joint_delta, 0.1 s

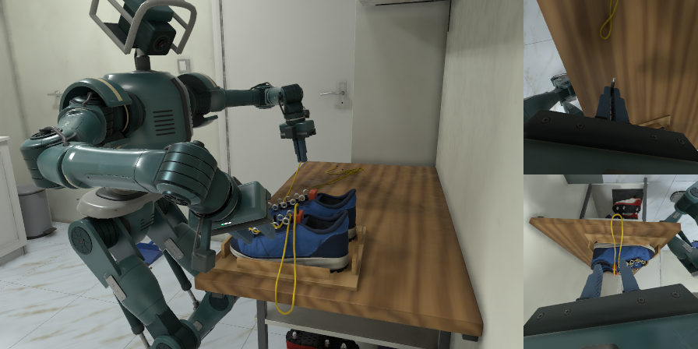R joints 79 58 -71 52 -52 92 69, 543 -388 171, 10 74 -67, -94 -14 -30, 30. L joints 81 70 -77 125 -99 92 124, 396 292 131, 16 4 -99, 93 -34 13, 4. Torso joints 308. Base. Camera 795 -931 435, -39 88 -27, 92 40 -3

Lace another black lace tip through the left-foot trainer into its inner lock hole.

R499500501500500500500500 L558480535551518543477496 B500500500
